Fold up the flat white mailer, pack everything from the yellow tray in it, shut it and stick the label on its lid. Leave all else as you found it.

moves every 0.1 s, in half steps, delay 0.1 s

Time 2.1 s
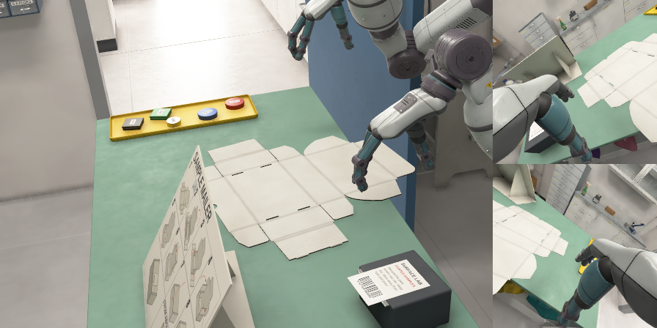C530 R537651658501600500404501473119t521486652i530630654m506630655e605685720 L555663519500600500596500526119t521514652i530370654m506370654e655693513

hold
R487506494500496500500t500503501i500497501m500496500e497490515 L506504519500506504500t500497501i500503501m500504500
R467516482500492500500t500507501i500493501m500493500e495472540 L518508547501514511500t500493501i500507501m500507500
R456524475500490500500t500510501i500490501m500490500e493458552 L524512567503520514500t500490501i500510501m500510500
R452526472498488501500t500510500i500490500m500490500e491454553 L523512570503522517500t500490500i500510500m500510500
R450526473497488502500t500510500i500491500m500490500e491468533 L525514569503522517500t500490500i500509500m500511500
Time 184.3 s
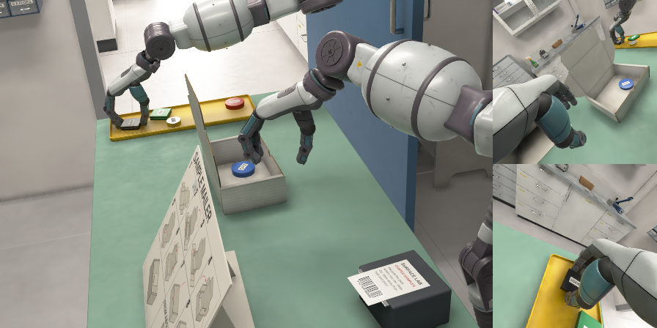C530 R400696670500600500400500507051t521521654i530592655m506592655e537617680 L501657535490600502598510481068t521486653i530398655m506398654e606611439

Rt501507499i500496499m500499499
Rt501510499i500494499m500497499
Rt501509499
Rt501510499i500493499m500496500
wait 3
R500480500
R502456499500498500500
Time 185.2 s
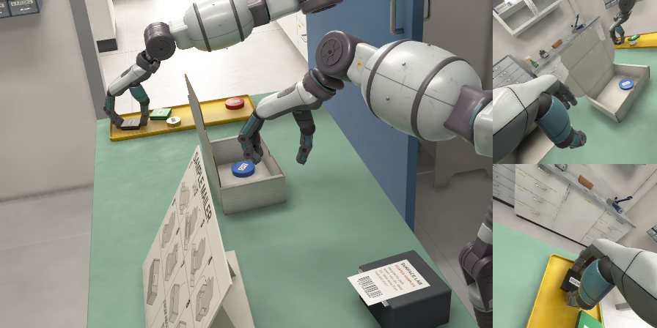C530 R400696670500600500400500508050t521522653i530592655m506592655e537617681 L501657535490600502598510481067t521486653i530398655m506398654e606611439

R512426498500494500500
R528410493500488500500
R542412490500480500500
R548426487499472498500e532470569
R549456486499468498500e531478558
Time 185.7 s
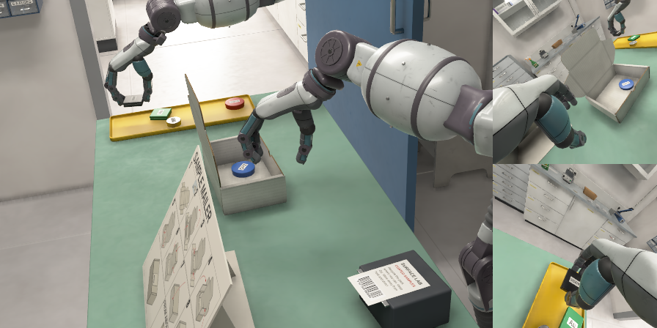C530 R408674668499600501400499493050t521522653i530592655m506592655e544610698 L501657535490600502598510481068t521486653i530398655m506398654e606611439

R550480483499464498500
R559494478498464497500
R570498474496464498500
R586502470497468499500
R595500465499474498500
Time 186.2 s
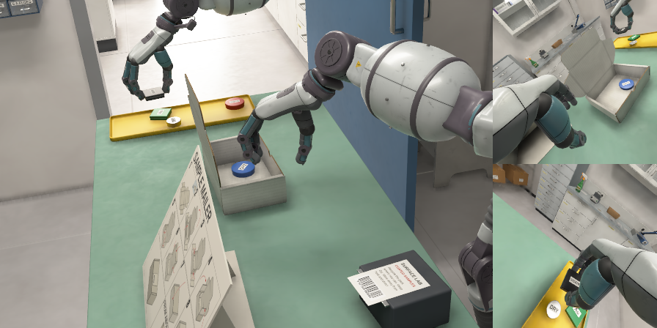C530 R425672661499600501407499462050t521522653i530592655m506592655e555608712 L501657535490600502598510481067t521486653i530398655m506398654e606611439

R600500462499480498500
R599502460498482497500
R596502459498482497500
R596502459498482497500e540466542
R596502459498484497500
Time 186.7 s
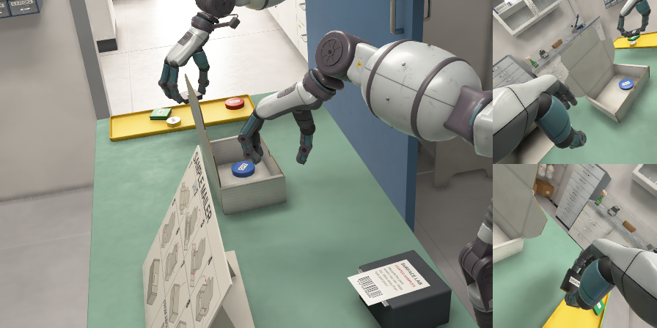C530 R452672650499600501415500447050t521522653i530592655m506592655e568601726 L501657535490600502598510481068t521486653i530398655m506398654e606611439

R595500457498484497500
R590500449497482499500
R582502438499482498500
R566502421498482497500
R547502409499482498500
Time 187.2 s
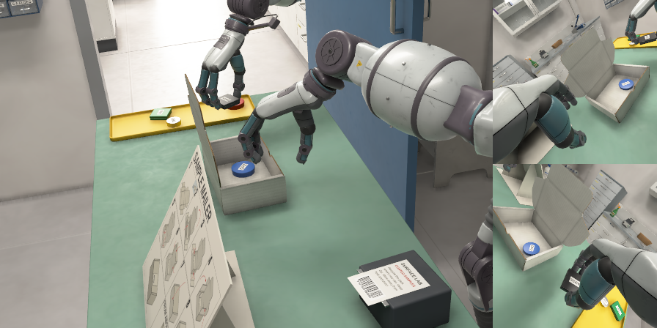C530 R474672635499600501425500434050t521522653i530592655m506592655e574597731 L501657535490600502598510481068t521486653i530398655m506398654e606611439

R531502400499482498500
R519500395499484498500
R514498395499484498500e454542450
R514500398499484498500
R514500398500484500500
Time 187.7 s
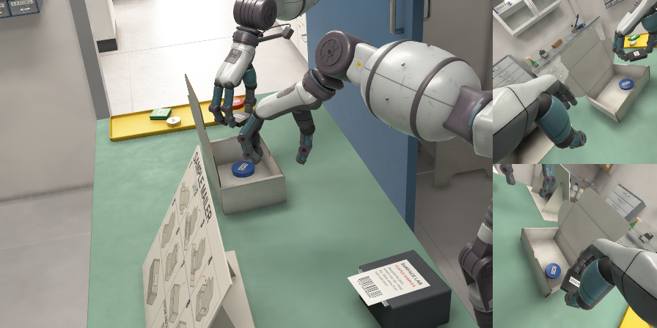C530 R480672607500600500436500423050t521522653i530592655m506592655e563608719 L501657535490600502598510481068t521486653i530398655m506397654e606611439

R515504397500484500500
R515502397500484500500
R514504395500486500500
R515510397498490501500
R513512405498492501500
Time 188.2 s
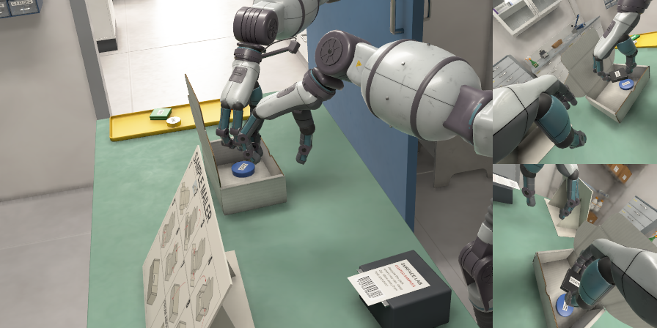C530 R484673579500600500447500415050t521522653i530592655m506592655e551620701 L501657535490600502598510481068t521486653i530398655m506398654e606611439

R508506440
hold
hold
R502500503
Re498492501
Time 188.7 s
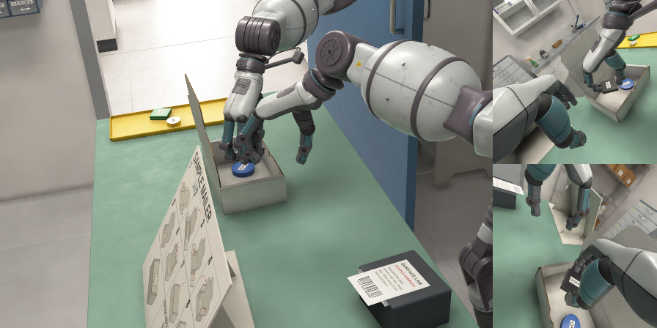C530 R485674571500600500448500414050t521522653i530592655m506592655e549623696 L501657535490600502598510481068t521486653i530398655m506398654e606611439

hold
R499520498
R500556500
R500580500
R500586500
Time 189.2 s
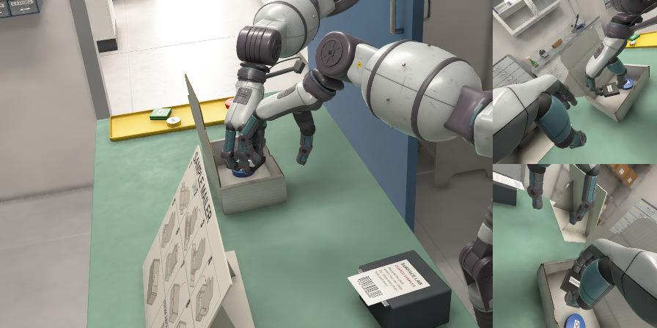C530 R485684571500600500448500414050t521522653i530592655m506592655e550626695 L501657535490600502598510481068t521486653i530398655m506398654e606611439

R500574500
R500554500
R499530498t500505499i500497499m500498499
R500514500t500501500i500499500m500499500
Rt500499500i500501500m500501500
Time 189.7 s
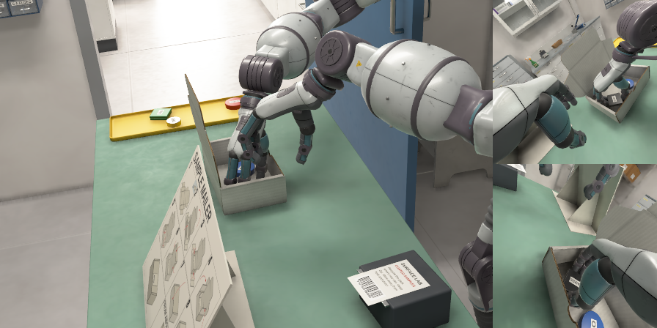C530 R485697571500600500448500414051t521521653i530593655m506592655e552631693 L501657535490600502598510481068t521486653i530398655m506398654e606611439

hold
Rt500499500i500501500m500502500
R500500500t500499500i500501500
Rt500495500i500506500m500505500
Rt500494500m500505500
Rt500494500i500503500
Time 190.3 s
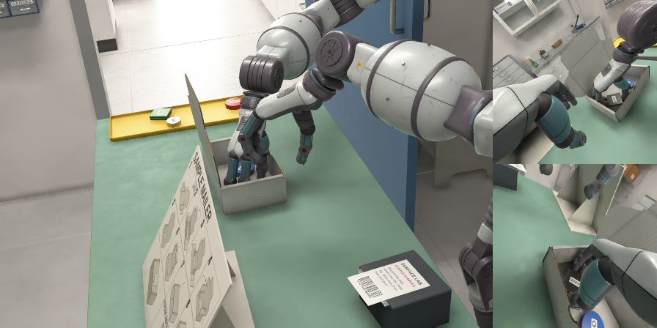C530 R485697571500600500448500414061t521517653i530599655m506598655e552631693 L501657535490600502598510481068t521486653i530398655m506398654e606611439

Rt500498500
Rt500502500
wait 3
R500470500
R500442500
R500434500
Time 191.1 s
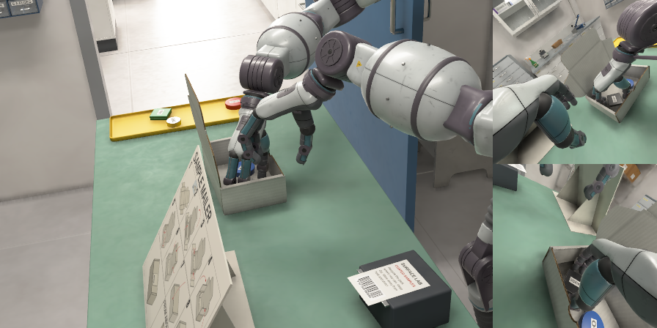C530 R485693571500600500448500414062t521517653i530599655m506599655e552629694 L501657535490600502598510481067t521486653i530398655m506398654e606611439

R502444499
R500446500e487474505
R497444506502502499500t500498500i500502500m500501500
R494452542502504499500t500495500i500505500m500505500
R490464579500506500500t500494500i500507500m500506500
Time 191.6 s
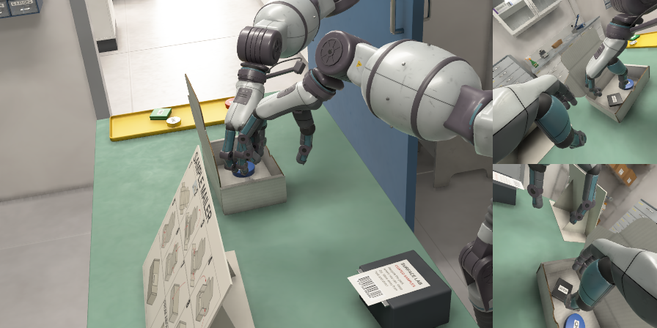C530 R485677572500600500447500415064t521516653i530600655m506600655e550622698 L501657535490600502598510481068t521486653i530398655m506398654e606611439

R486474602500508500500t500495500
R485484607499510498500
R484492606499512498500
R485498603500512500500
R484500601500512500500
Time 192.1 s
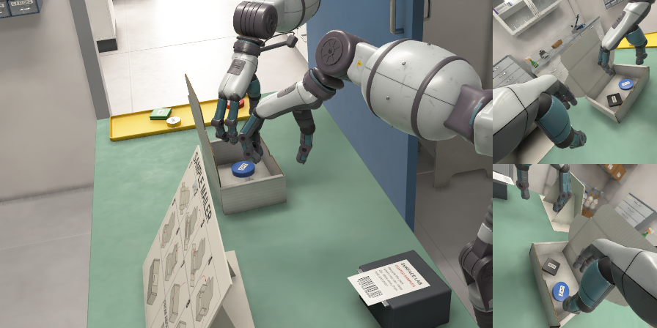C530 R481672600500600500440500420075t521510653i530606655m506605655e561611717 L501657535490600502598510481068t521486653i530398655m506398654e606611439

R483500604500514500500e539450553
R484500606502514499500e539448549
R484500606502512499500e539450545
R483500604500512500500
R483504604499514498500
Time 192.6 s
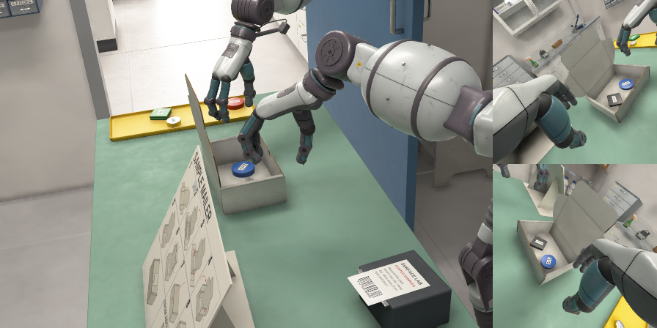C530 R477671628500600500431500428075t521510653i530606655m506605655e573598730 L501656535490599502598510481068t521486653i530398655m506397654e606611439

R475500602500518500500
R466498598500520500500
R451502592500526500500
R436500582500530500500
R427500569502534499500
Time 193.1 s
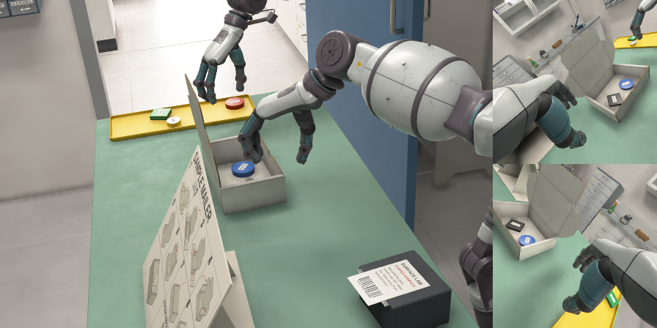C530 R467672655500600499418500443075t521510653i530606655m506605655e578591734 L501657535490600502598510481068t521486653i530398655m506397654e606611439

R421500559503536501500
R419500553501536502500
R418500551501538502500
R417500552501538502500
R417500552503536501500e460526465
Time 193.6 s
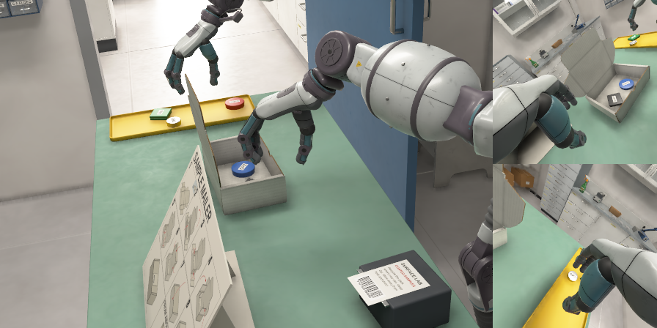C530 R446672671501600499404500474075t521510653i530606655m506605655e571599728 L501657535490600502598510481068t521486653i530398655m506397654e606611439

R414504556503534501500
R411508555504532502500
R411514555504528502500
R418516551502522503500
R449512531502512503500
